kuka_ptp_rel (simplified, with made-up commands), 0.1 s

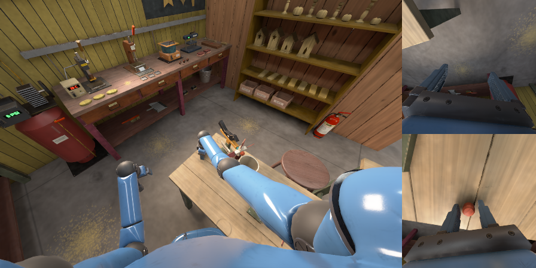R joints -10 39 35 0 -74 -51, 624 -118 14, 0 0 -100, -88 48 0, 42. L joints 9 0 109 0 -92 3, 490 278 111, 29 4 -96, -20 98 -2, 94. Torso joints 833. Base. Camera 107 -13 877, 64 -11 -76, -17 -99 0

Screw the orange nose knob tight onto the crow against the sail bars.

R: PTP_REL {A1 0.00, A2 -0.02, A3 0.05, A4 0.00, A5 -0.02, A6 0.00}
R: GRIP(17.1)
